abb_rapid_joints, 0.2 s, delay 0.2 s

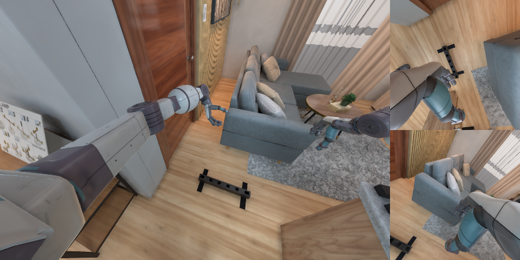R joints 85 63 -60 100 54 -62 38, 797 -391 909, 0 -1 -100, 100 0 0, 76, tips 21 10 153, 30 106 155, 6 106 155. L joints 94 18 -71 34 -76 73 -68, 956 84 780, 15 -93 -33, 24 -29 93, 76, tips 21 -10 153, 30 -106 155, 6 -106 154. Torso joints 438. Base. Head 20 46. Camera 212 28 1393, 65 24 -72, 34 -94 0
T_ROB_R: MoveAbsJ [84.8,62.6,-60.4,99.6,53.9,-62.0,37.7], vmax, fine, tool0;
T_ROB_R: g_MoveTo 76.2;
T_ROB_R: Set_thumb [21.5,9.6,153.2];
T_ROB_R: Set_index [29.9,105.9,154.8];
T_ROB_R: Set_middle [5.9,106.5,154.6];
T_ROB_L: MoveAbsJ [94.2,18.2,-70.9,34.3,-76.3,73.1,-68.3], vmax, fine, tool0;
T_ROB_L: g_MoveTo 76.1;
T_ROB_L: Set_thumb [21.4,-9.7,153.0];
T_ROB_L: Set_index [29.7,-106.0,154.5];
T_ROB_L: Set_middle [5.7,-106.4,154.4];
Set_torso [437.6];
Set_base [0.0,0.0,0.0];
Set_head [20.0,46.0];

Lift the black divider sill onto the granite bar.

T_ROB_R: MoveAbsJ [80.9,57.1,-62.8,100.5,44.9,-61.6,45.9], vmax, fine, tool0;
T_ROB_R: g_MoveTo 76.6;
T_ROB_R: Set_thumb [21.5,9.3,153.2];
T_ROB_R: Set_index [29.9,106.1,154.8];
T_ROB_R: Set_middle [5.9,106.7,154.6];
T_ROB_L: MoveAbsJ [78.6,20.4,-54.8,39.0,-57.0,64.1,-58.2], vmax, fine, tool0;
T_ROB_L: g_MoveTo 75.9;
T_ROB_L: Set_thumb [21.4,-9.6,153.0];
T_ROB_L: Set_index [29.6,-106.1,154.5];
T_ROB_L: Set_middle [5.8,-106.0,154.4];
Set_base [0.1,0.0,0.0];
